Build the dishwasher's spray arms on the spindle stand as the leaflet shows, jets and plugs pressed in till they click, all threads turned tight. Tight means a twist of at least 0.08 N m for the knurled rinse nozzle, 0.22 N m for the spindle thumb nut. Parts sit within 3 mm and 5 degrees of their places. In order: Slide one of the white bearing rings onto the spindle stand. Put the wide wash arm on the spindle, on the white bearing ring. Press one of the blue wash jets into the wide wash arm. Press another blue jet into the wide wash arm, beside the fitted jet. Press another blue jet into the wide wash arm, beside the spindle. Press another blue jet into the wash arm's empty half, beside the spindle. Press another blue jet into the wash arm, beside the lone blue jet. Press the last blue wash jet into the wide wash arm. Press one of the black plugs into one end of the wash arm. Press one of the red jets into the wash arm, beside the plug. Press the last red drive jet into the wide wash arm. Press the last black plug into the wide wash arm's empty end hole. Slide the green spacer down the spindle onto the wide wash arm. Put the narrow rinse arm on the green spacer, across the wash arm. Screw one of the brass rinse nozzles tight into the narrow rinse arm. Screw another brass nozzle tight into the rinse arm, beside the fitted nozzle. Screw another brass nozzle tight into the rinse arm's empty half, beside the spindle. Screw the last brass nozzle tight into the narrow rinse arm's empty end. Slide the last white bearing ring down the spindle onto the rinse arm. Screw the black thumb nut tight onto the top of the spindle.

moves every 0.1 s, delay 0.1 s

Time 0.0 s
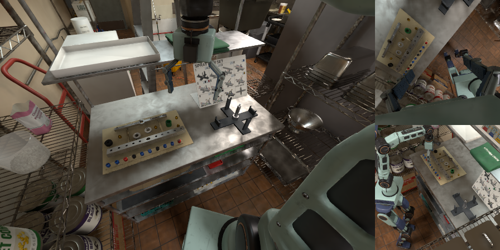C548 R505566348500600500597500476138e537497267

hold
B501500505
B502498517
B504496533
B507495547
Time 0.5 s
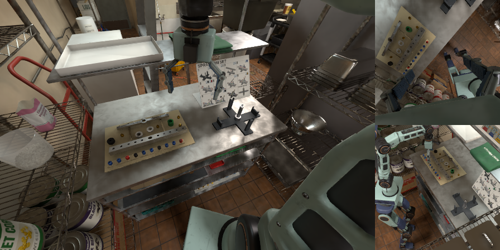C548 R505566348500600500597500476138e537497267

B509494559
B510494566
B510494567
B509494567
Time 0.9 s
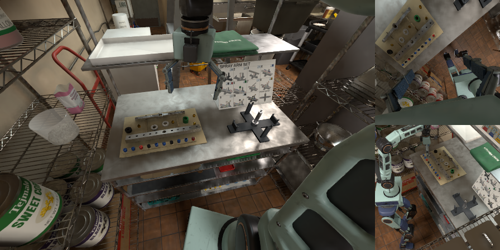C548 R505566348500600500597500476138e537497266

B508494559
B507495549
B505497534
B503498519
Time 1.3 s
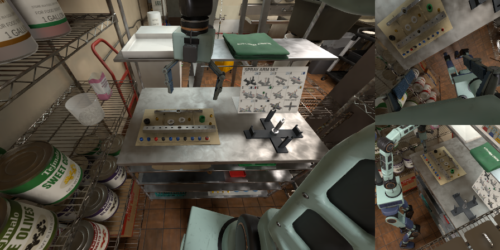C548 R505566348500600500597500476138e537497267

B502497508
B505493509
B511485518
B517478528
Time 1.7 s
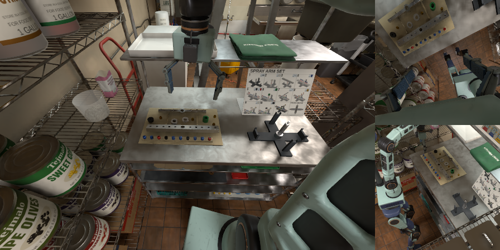C548 R505566348500600500597500476138e537497267

B520473535
B523470539
B523470540
B522472538
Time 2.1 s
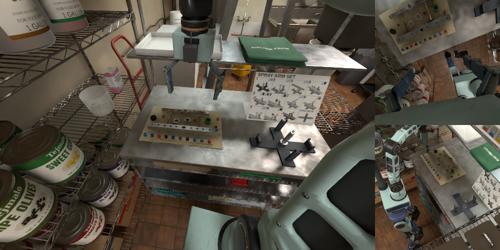C548 R505566348500600500597500476138e536497266

B518476532
B514481525
B508489515
hold
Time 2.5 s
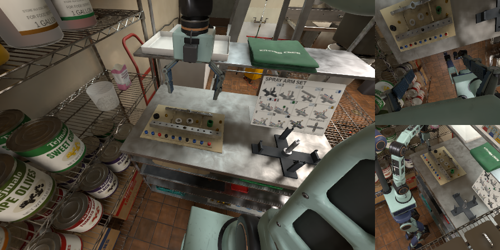C548 R505566348500600500597500476138e536497266

hold
hold
hold
hold
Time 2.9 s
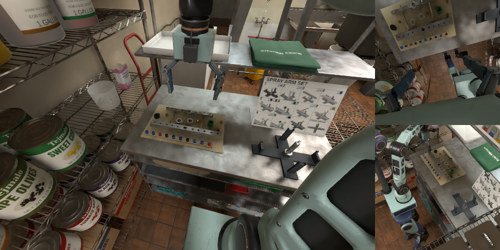C548 R505566348500600500597500476138e537497267

hold
R500511508500494500460
R500523517500487500460
R500533525500482500460
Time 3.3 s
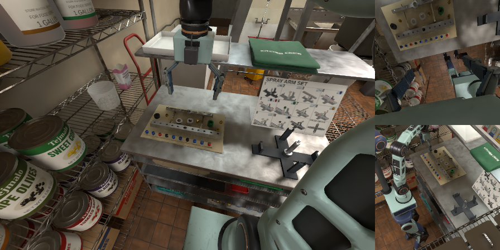C548 R505569351500600500598500482138e538498269

R500538529500479500500
R500541531501477500500
R500542532501477501500
R500541531501477501460
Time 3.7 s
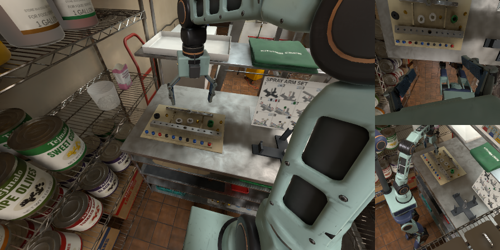C548 R505586363500600499599500515126e540501283

R501541531501477500460
R500541531501477500460
R500541532501477500466
R501541532502477500500
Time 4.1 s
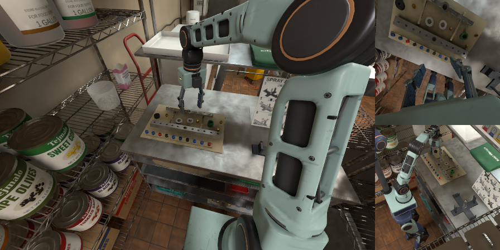C548 R505605377500600498588501548070e542510300

R501541531502477500500
R500541531501477501500
R500541532501477501500
R500542532501477500500
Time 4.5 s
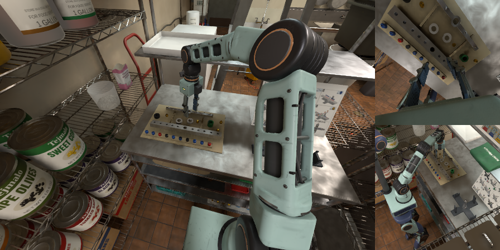C548 R505623391500600499565501576058e543522315

R500541531501477500500
R500539530502478500500e500539527
R500536528502480500500
R501528522501484500500
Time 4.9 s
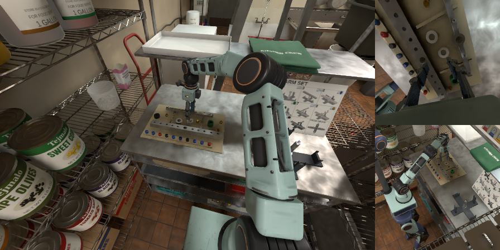C548 R505641404500600499536501593058e543540329

R500517514501490500500
R500507507
R500502502501499500500
hold
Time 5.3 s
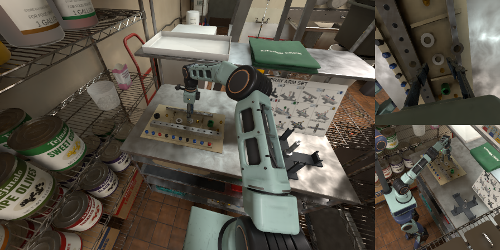C548 R505648409500600499524501597058e541550334

hold
hold
R501507501501500500500
R501515501
R501521501
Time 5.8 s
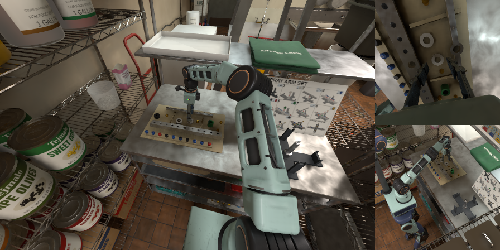C548 R505650409500600500523500597058e541550334

R500521501
R500516500
R501511500
hold
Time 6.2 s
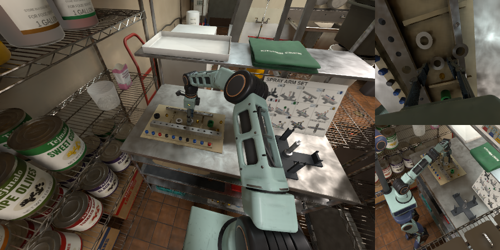C548 R505658409500600500523500597058e541554336

R500501500
hold
hold
R500500500500500500460
R500500500500500500460
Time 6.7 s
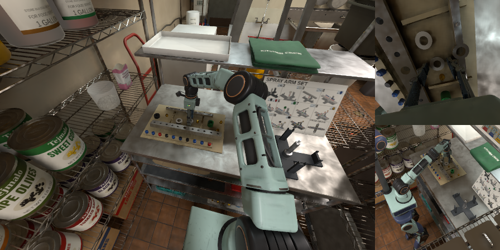C548 R505659409500600500523500597058e541555336

R500500500500500500460
R500500500500500500460
R500500500500500500460
R500500500500500500490
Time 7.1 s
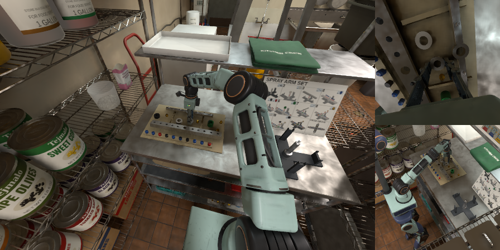C548 R505659409500600500523500597041e541555336

R500500500500500500490
R500500500500500500490
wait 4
R507488497
R515477492
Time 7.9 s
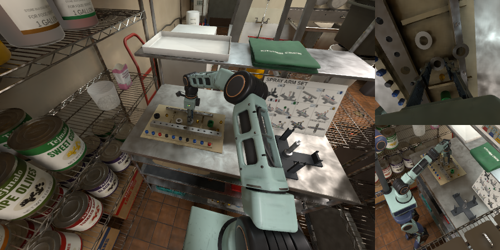C548 R506658409500600500523500597041e541555336

R529475486
R541483481
R548487478
R548488477e535477479
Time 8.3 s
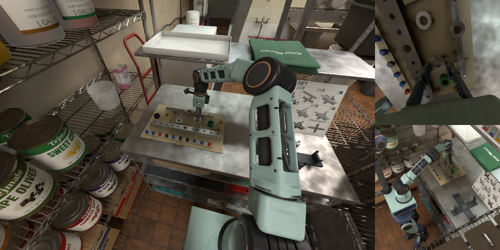C548 R520649402500600501523499597041e550543330

R547488477e532480478
R548489478
R548488477
R546488477
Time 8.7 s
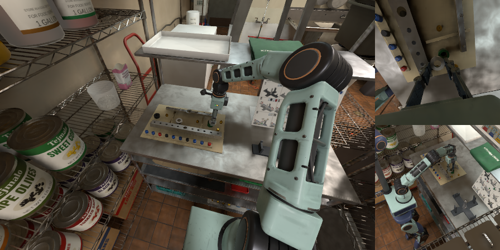C548 R541644392500600501523499597041e564532320

R547489478
R549489478
R548489478
R547489477
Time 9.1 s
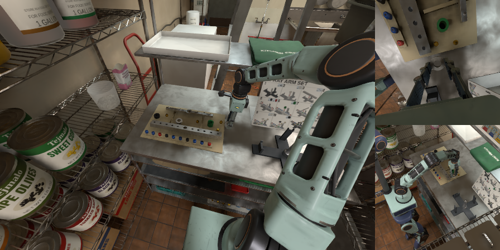C548 R562638382500600501523499597041e574525308

R547489477
R547488478
R548488478e517494476
R547489477
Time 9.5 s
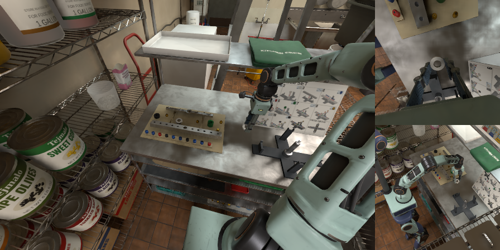C548 R583633372500600501523499597041e581520297

R548489477
R547489478
R548489478
R547489478
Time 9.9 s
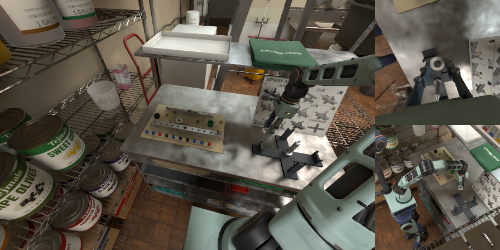C548 R604628362499600501523500597041e587518286

R547489478
R543490479
R533492484
R521495490
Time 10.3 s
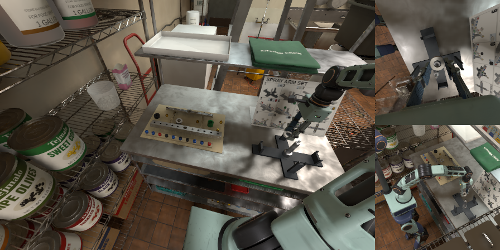C548 R623624353499600501523500597041e592518279

R510498496
hold
hold
hold
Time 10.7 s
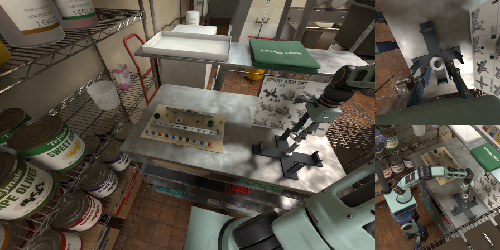C548 R627623351500600500523500597041e593519277

hold
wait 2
R508500493
R515502487
R514509488
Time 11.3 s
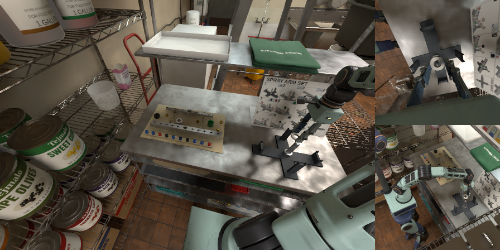C548 R630623349500600500523500597041e594519276

R509517492
R504517497e508507499
R501513499
R500509500
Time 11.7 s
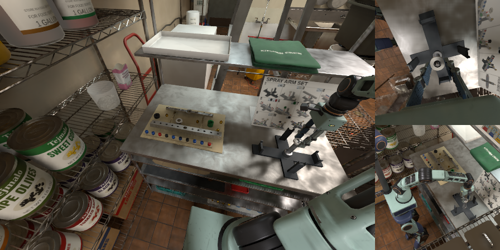C548 R633629346500600500523500597041e597521275

R499507500
R500505500
hold
R500500500
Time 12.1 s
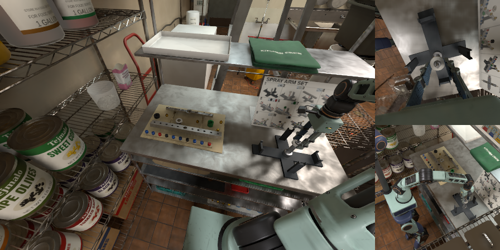C548 R633632346500600500523500597041e598522276

hold
R500501500
R500509500
R500519500
R500527500
R500530500
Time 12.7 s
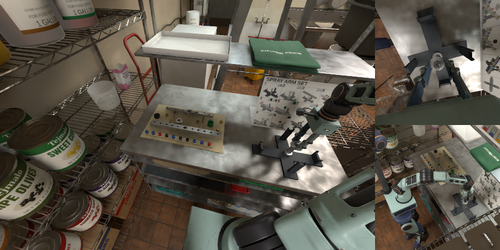C548 R633636346500600500523500597041e599524277

R500529500
R500524500
R500518500
R500511500
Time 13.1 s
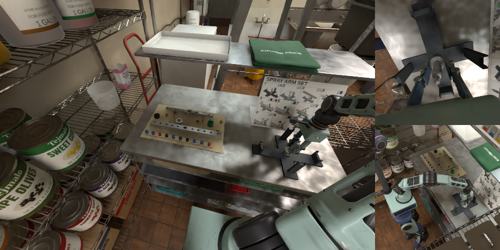C548 R633648346500600500523500597041e603529280

R500505500
hold
hold
R500504500500500500512
hold
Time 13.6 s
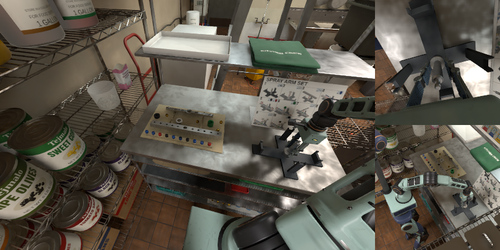C548 R633650346500600500524500597041e604530281

hold
hold
hold
hold
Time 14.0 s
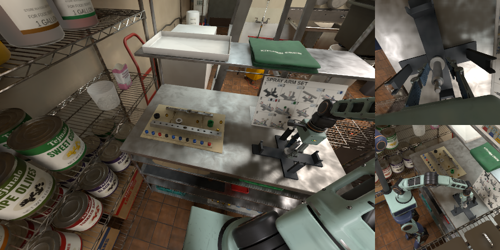C548 R633651346500600500524500597053e604530281

hold
R492488503500500500505
R481479506
R465481510
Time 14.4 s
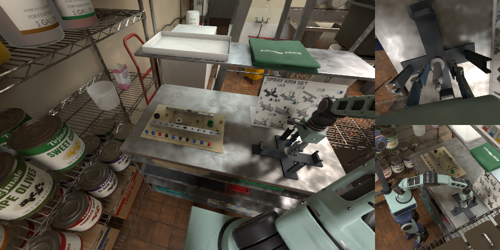C548 R630648347500600500524500597055e602529281

R453489514
R449495517
R447497517
R447499516e484494514
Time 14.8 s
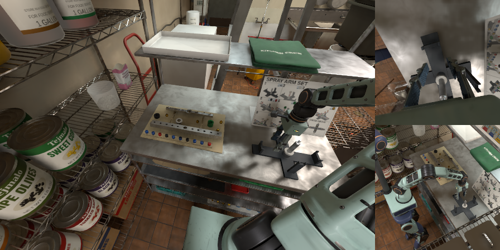C548 R610644353500600500524500597058e594522284

R447500516
R447501517
R448502517
R447502517
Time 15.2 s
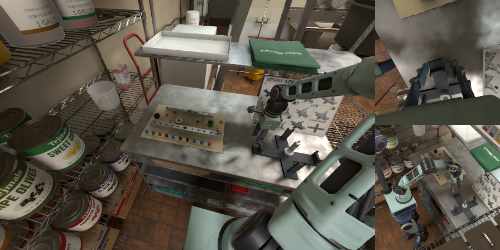C548 R587644361501600500524500597058e586519291

R447502516
R448501516
R448501517
R448502517
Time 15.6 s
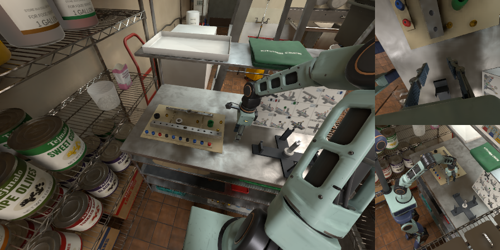C548 R564644368501600500524500597058e576519299

R447502517500499501500
R447501517
R447502516e480510521
R447502516
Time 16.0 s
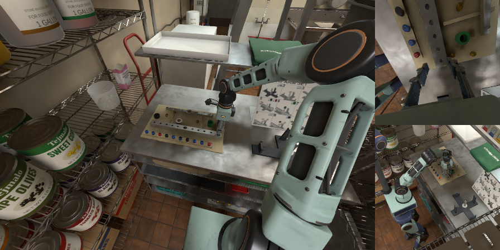C548 R541645376500600500523500597058e566522309

R447502517
R447501517
R448501517
R449502516
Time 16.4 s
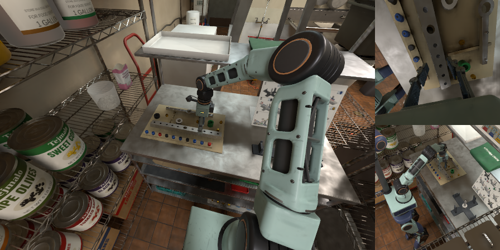C548 R517646383500600499523500597058e556527318

R452502515
R464501512
R476500508
R489500504
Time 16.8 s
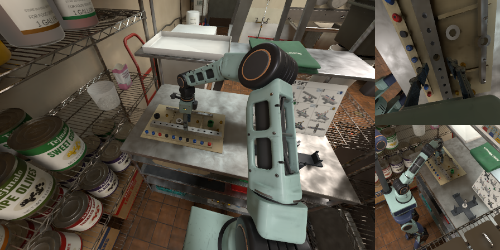C548 R499647389500600500523500597058e544534325

hold
hold
hold
hold
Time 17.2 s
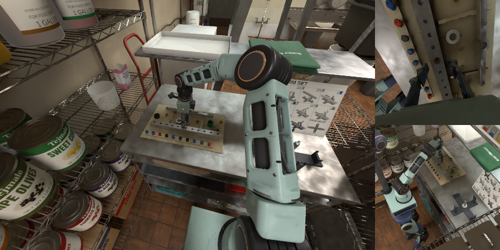C548 R497647390500600500523500597058e542535326

R500499501496500501500
R501499503491500502500
R501500506487500503500
R501503506486500504500
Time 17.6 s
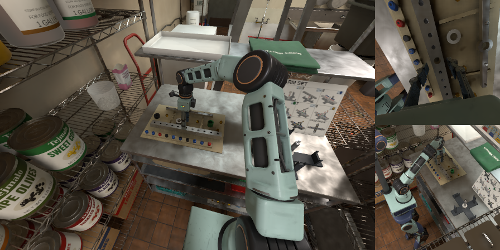C548 R498646391498600491523509597058e542539328

R500513501488500503500
R499523496493500502500
R498522495497500501500
R499515496
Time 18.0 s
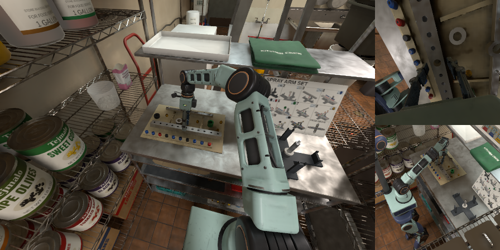C548 R498653390494597476522524594058e541552335

R500508498
hold
hold
hold
R500500500500500500460
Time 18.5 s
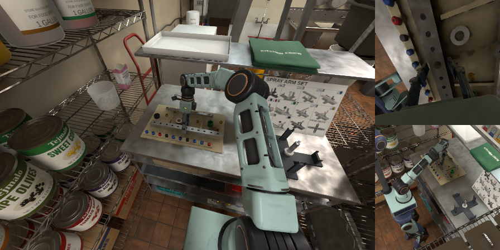C548 R498656390494597476522525594058e541553336

R499500500500500500460
R499500500500500500460
R500500500500500500460
R500500500500500500490
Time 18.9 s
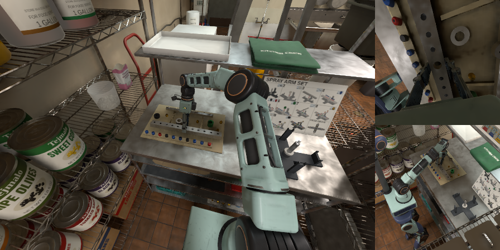C548 R497656390494597476522525594043e541553336

R500500500500500500490
R500500500500500500490
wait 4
R503487500
R508474498e509485493
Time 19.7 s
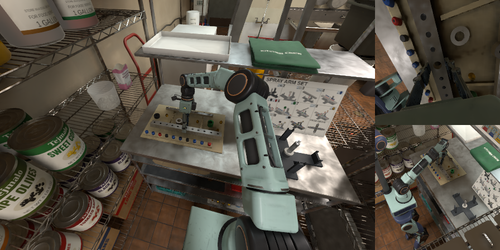C548 R498655390494597476522525594043e541553336

R521468494501500500500e519476488
R536469491502500499500e527470483
R546476489502500499500
R548484488502500499500
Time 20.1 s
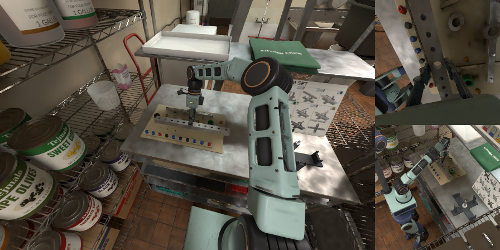C548 R509643387495598479523522595043e549543330

R549487488502500499500
R550486487502500499500
R549487487501500499500
R550487488502500499500
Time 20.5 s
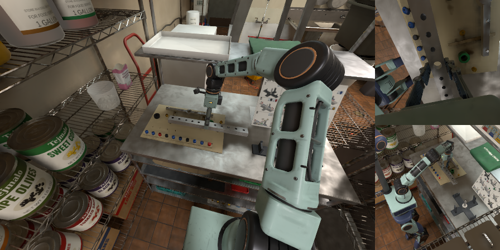C548 R530637381495598483522518596043e562532320

R549487488502500499500
R549486487502500499500
R549487487502500499500
R549487488502501499500
